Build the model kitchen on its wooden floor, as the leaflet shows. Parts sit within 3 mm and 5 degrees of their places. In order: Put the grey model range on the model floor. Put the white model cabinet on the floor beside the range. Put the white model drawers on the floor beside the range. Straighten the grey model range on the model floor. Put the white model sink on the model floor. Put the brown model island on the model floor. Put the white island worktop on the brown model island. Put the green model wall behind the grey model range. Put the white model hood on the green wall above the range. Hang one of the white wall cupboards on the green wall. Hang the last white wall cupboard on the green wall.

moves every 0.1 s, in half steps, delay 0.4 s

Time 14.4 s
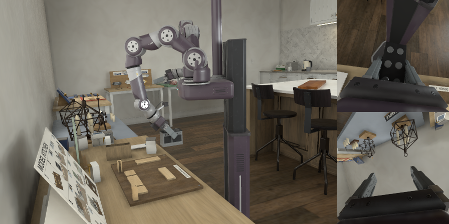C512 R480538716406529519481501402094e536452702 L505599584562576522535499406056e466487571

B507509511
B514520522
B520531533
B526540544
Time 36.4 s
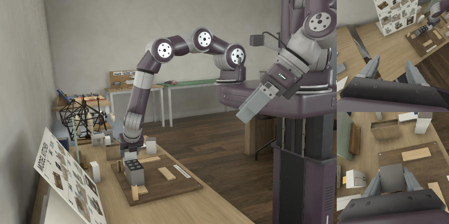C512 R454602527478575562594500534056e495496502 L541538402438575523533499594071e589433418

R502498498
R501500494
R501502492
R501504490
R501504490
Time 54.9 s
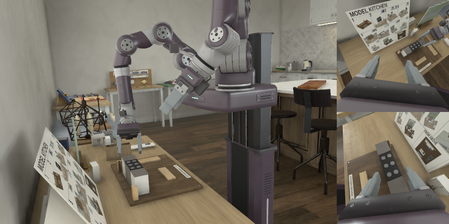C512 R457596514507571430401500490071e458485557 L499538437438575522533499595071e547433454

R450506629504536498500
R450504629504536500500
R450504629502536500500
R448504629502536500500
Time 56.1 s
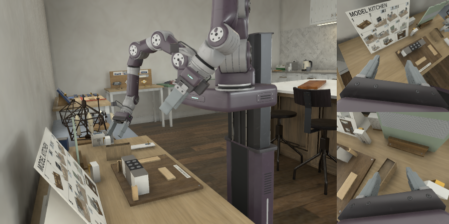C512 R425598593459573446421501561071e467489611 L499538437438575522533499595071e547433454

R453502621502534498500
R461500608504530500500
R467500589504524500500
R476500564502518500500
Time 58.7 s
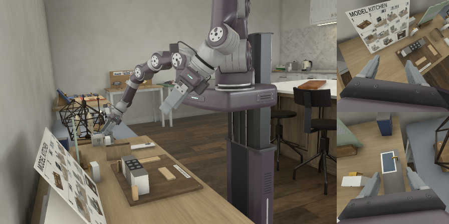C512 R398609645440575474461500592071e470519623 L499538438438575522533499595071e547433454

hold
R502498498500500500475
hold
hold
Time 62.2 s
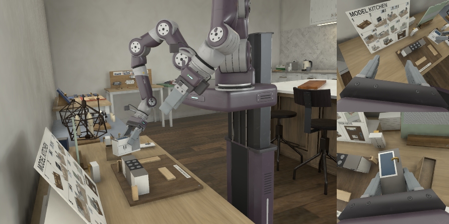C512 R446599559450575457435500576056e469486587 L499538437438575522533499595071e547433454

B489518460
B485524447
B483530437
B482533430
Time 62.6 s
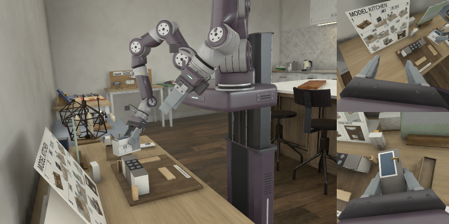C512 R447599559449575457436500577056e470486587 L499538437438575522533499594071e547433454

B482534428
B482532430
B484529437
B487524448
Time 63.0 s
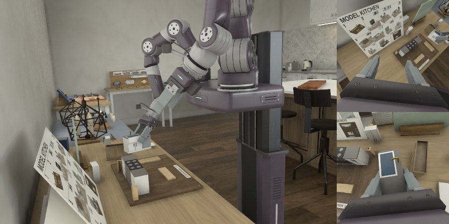C512 R458599566445575464446500584056e488486592 L496538439441575530544499590071e545433448

B490518461
B494510478
hold
hold
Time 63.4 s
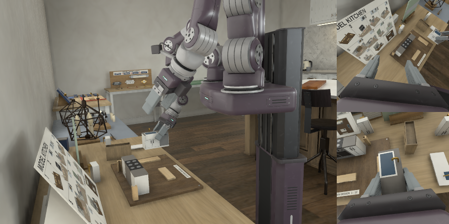C512 R483599574438575478466500594056e514486593 L490538442449575542563499577071e541433441

hold
hold
hold
hold
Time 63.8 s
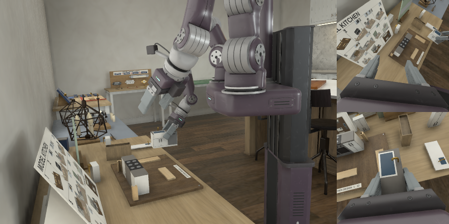C512 R491599576436575483473500596056e523486592 L488538443452575546569499572071e539433439

R493498489500498500500
R481502477500496500500
R464506461500494500500e469508456
R454510450500494502500e472510434 Le502502502
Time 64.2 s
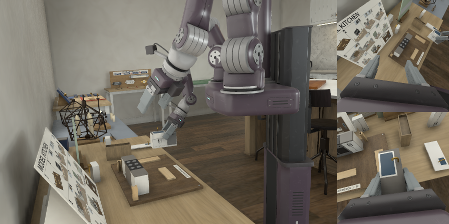C512 R490599576436575482473500596056e523486592 L488538444452575546569499572071e539433439

R445510437500492502500e473512420 Le498500500
R442508430500490500500e478510419 Le496498498
R447506437500492500500e478508431 Le496500498
R458504451500494500500
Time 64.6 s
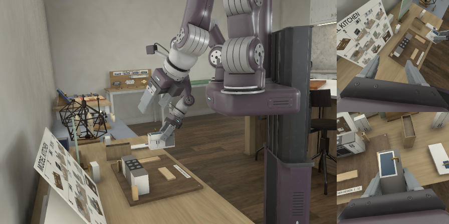C512 R486600572437575481471500596056e519487587 L488538444452575546569499572071e539434439

R475510471
R491514489
R502512496
hold
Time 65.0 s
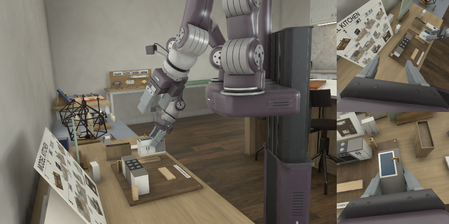C512 R475602560438575478466500594056e514489571 L488538443452575546569499572071e539433439

hold
hold
hold
hold
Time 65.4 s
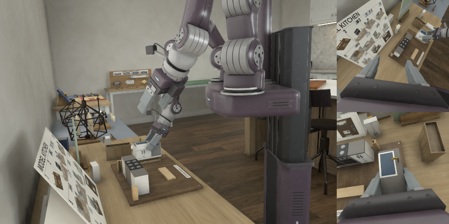C512 R471605555439575476464500593056e511492568 L488538444452575546569499572071e539433439

R502498504
hold
hold
hold
R502500500
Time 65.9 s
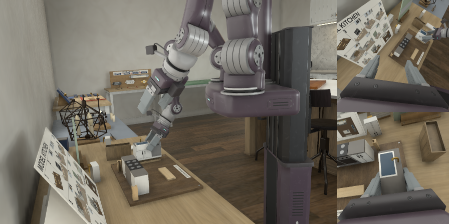C512 R471605555439575476464500593056e511492568 L488538443452575546569499572071e539433439

R502504502
R500508502
R500508502
R502510500
R502508500
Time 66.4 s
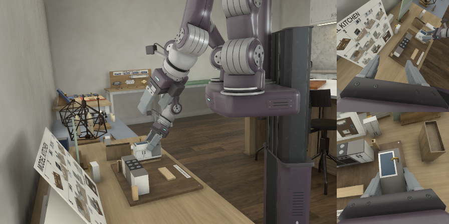C512 R471605555439575476464500593056e511492568 L488538443452575546569499572071e539433439

R502510500
R502510500
R502508500
R502504500
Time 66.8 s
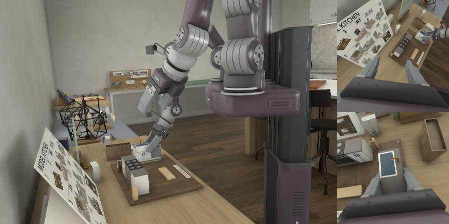C512 R471608555439575476464500593056e511495568 L488538443452575546569499572071e539433439

hold
hold
R502498500
hold
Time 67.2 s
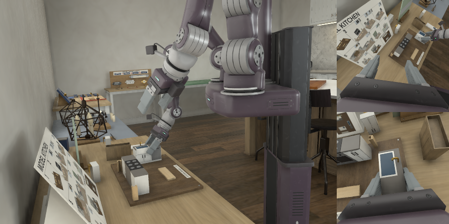C512 R471610555439575476464500593056e510497569 L488538443452575546569499572071e539433439

hold
hold
R502498500500500500515
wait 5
R504496500
R510486503
R517472506
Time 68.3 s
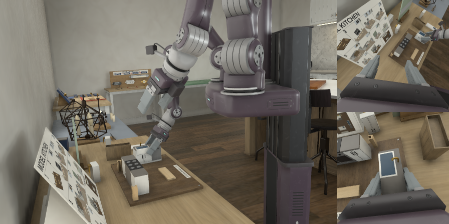C512 R471610555438575477464500593070e510497569 L488538443452575546569499572071e539433439

R523454509
R518444514500498502500
R490446531500500504500
R456454551497502506500
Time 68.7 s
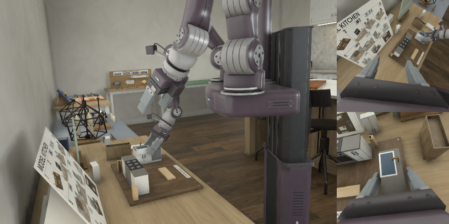C512 R471609556439575477464500593071e511496569 L488538443452575546569499572071e539433439

R429468574497504506500
R417486585498506504491
R406504573500510504500
R403516555500514504500
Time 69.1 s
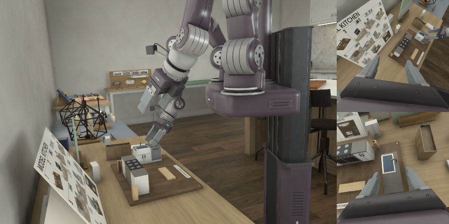C512 R474600558438575476464500593071e514487572 L488538443452575546569499572071e539433439

R413518538500514502500
R430516528500512502500
R451512518502508502500
R471508511502506502500
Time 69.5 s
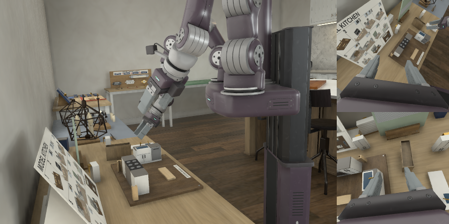C512 R459595573435572477467500594062e511487580 L488538443452575546569499572071e539433439

R487502505
hold
hold
hold
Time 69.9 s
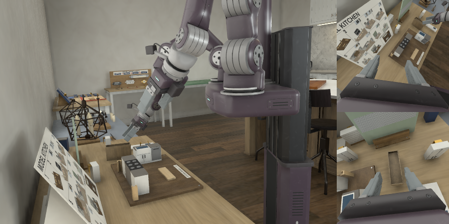C512 R442600581432571482475501597062e505494580 L488538444452575546569499572071e539433439

R500498500
R498500500
R492510497
R483522494
R473536493
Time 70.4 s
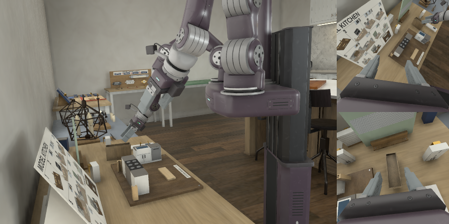C512 R439600582431571484477500597062e504495580 L488538444452575546569499572071e539433439

R469544492
R473542493
R479534493
R484524496
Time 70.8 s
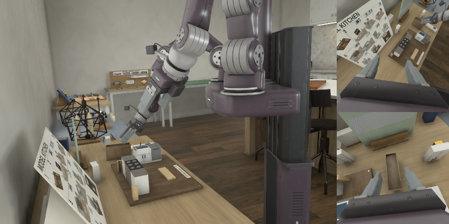C512 R437603581431571484477500597062e503498579 L488538444452575546569499572071e539433439

R490516497
hold
hold
hold
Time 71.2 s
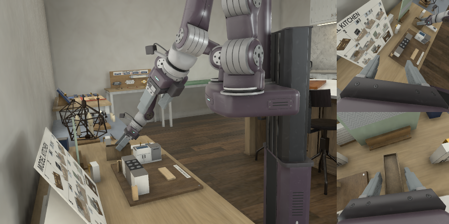C512 R431611580431571484477500597062e500508578 L488538444452575546569499572071e539433439

R502498500500500500474
hold
hold
hold
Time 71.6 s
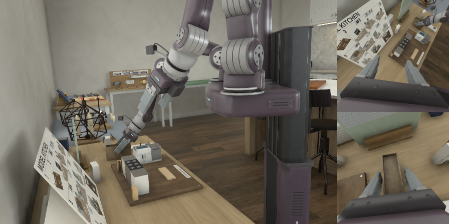C512 R429614579431571484477500597062e499511577 L488538444452575546569499572071e539433439

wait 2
R502484498
R507466495500498500500
R519446478500488500500
R533432460500476500500
R548420439500464498500
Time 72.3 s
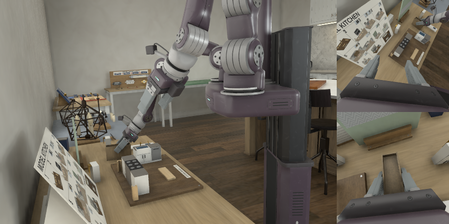C512 R429614579431571484477500597046e499511577 L488538444452575546569499572071e539433439

R557414426498454496500
R564414421498450496500
R568420418500450498500
R579436413500450500500
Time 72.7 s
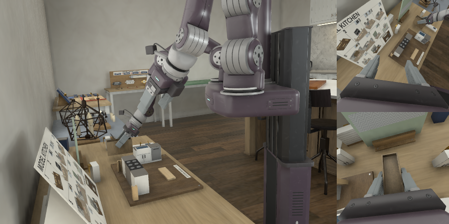C512 R433605575433571479470499595046e500500577 L488538444453575546569499572071e539433439

R592460408498450500500
R598484407496452500500
R602502410496454500500
R603512412496454502500
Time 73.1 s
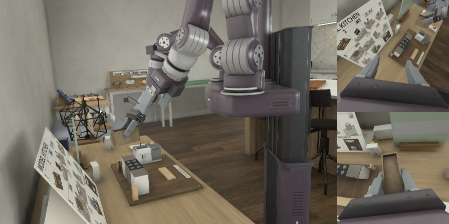C512 R445587560444572460441499581046e504481574 L488538444453575546569499572071e539433439

R605518412496454502500
R607522414498454500500
R607522416498454500500
R609522419498454500500
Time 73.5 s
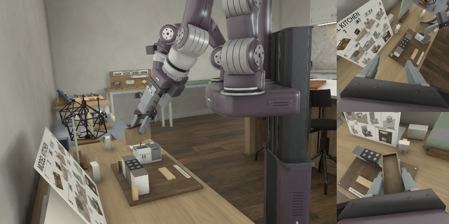C512 R461583543458572445420500560046e508475569 L488538443453575546569499572071e539433439

R609522419498454500500
R608524420498454500500
R606524422498454500500
R602522426498456500500
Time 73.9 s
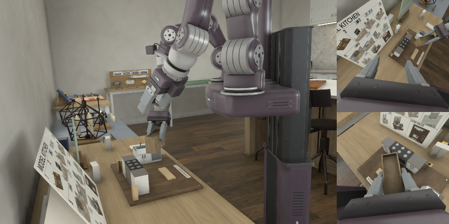C512 R485588523480571433404500528046e508478561 L488538443452575546569499572071e539433439

R597520431498458500500
R586518442498464500500
R568514454498470500500
R550510468500478500500
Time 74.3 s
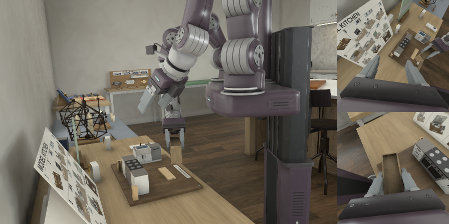C512 R507593506503571429400500496046e508482548 L488538443452575546569499572071e539433439

R533504480500486502500
R517502492
R506500499498496500500
hold
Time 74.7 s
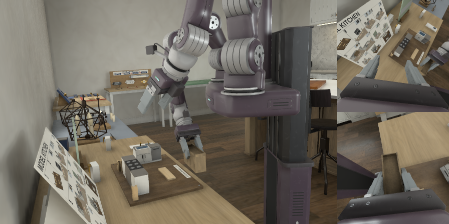C512 R524597493521570432405500470046e511487534 L488538443452575546569499572071e539433439

hold
hold
B507496500
B520490499
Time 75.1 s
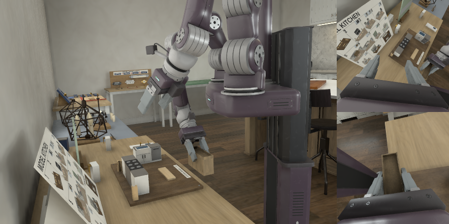C512 R528598491526570434407500464046e513488530 L488538443452575546569499572071e539433439

B534482498
B544477498
B550473498
B552473497
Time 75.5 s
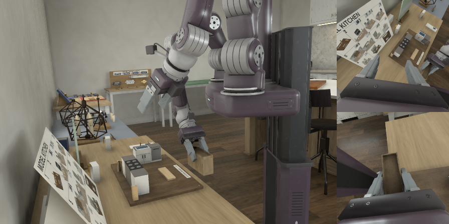C512 R528598491526570434407500463046e512488530 L488538443452575546569499572071e538433439

B548475497
B540479498
B528485499
B514492499
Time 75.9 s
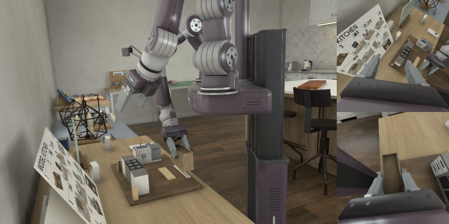C512 R508598503526570433407500464046e495488541 L467538456453575546569499572071e521433450

hold
hold
hold
hold
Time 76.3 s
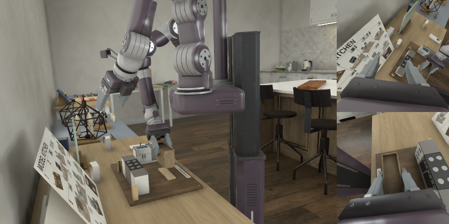C512 R493598513525570433407500464046e479488551 L452538466453575546570499572071e505433460

hold
hold
hold
hold
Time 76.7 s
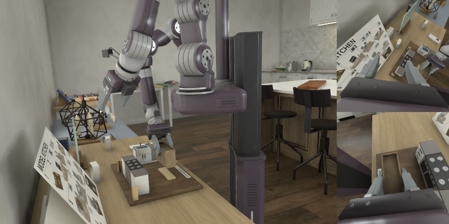C512 R495598512525570433407499464046e479488552 L454538465453575547570499572071e504433460

R510514497
R515530494
R511536495
R504532500
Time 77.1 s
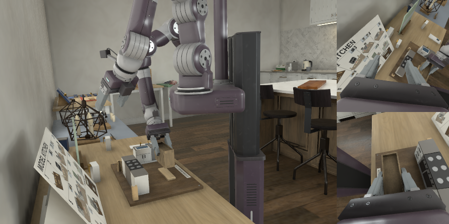C512 R494598512525570433407500464046e478488552 L452538466453575547570499572071e503433460

R502518502
R502506502
hold
hold
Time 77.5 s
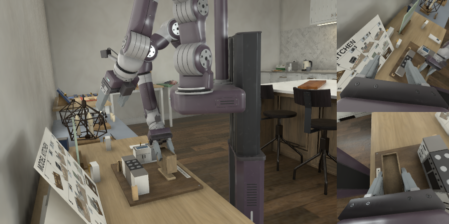C512 R496604511525570433407500464046e479493550 L453538466453575547570499572071e503433460

hold
R500502504502500500500
R498506504
R498510504502498500500
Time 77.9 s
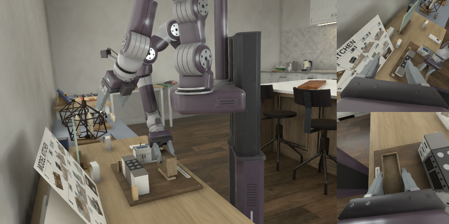C512 R496606511525570433407500464046e478496550 L453538466453575547570499572071e503433460

R498510504502498500500
R500510504
R502510502
R502510502
R502510502
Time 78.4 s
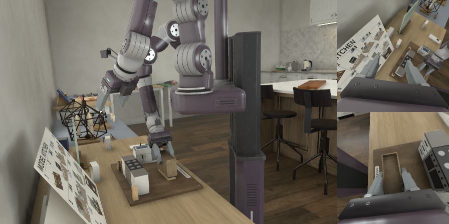C512 R495608512526571434407500464046e478497550 L453538466453575547570499572071e503433460

R502510502
R502506502
hold
hold
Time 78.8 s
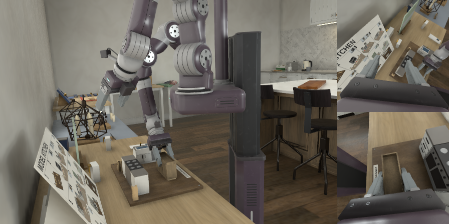C512 R495610512526571435407500464046e478499550 L453538466453575547570499572071e503433460

R502498502
hold
hold
hold
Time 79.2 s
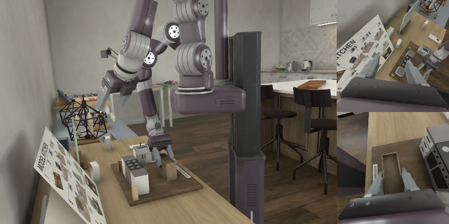C512 R495611512525571435407500464046e478500550 L453538466453575547570499572071e503433460

hold
hold
R502500502500500500515
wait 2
R500498500
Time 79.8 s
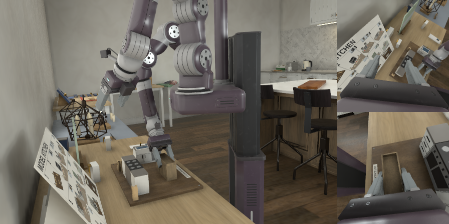C512 R495611512526571435407500464046e478500550 L453538466453575547570499572071e503433460

R499490506
R496478514
R493464525
R490452535500502500500
R484450550500508500500
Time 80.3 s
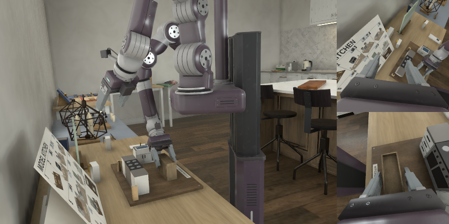C512 R495611512526571435407500464061e478500550 L453538466453575547570499572071e503433460

R475454570500520500500
R469466591502534500500
R464480611502546500500
R463490622502552500517
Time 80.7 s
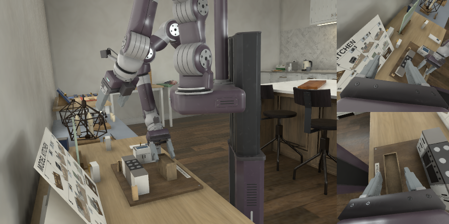C512 R494606515525571435407500464061e476493555 L453538465453575547570499572071e503433460

R464494629502556500500
R468498631504558500500
R472502632504560498500
R470510631504562498500
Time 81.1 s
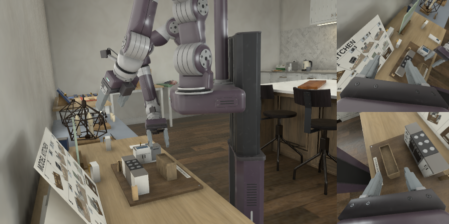C512 R488597531513572432402500482061e476486576 L453538465453575547570499571071e503433460

R464522631504564498500
R460532630502566498500
R460536632502566498500
R462538630504564498500
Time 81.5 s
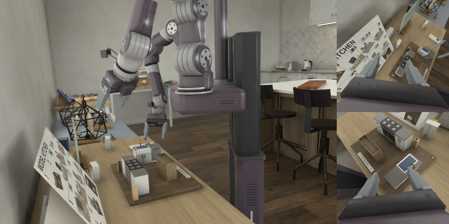C512 R480596562481573434404500528078e486485604 L453538466453575547570499571071e503433460

R464536627504562498500
R470534613504558498500
R474530598504550498500
R481522574502538498500
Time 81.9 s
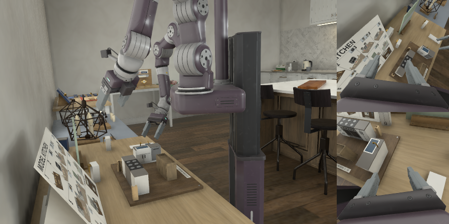C512 R472602589454573450426500568078e498490620 L453538466453575547570499572071e503433460

R488514553502526498500
R494508530502516498500
R499504512
hold
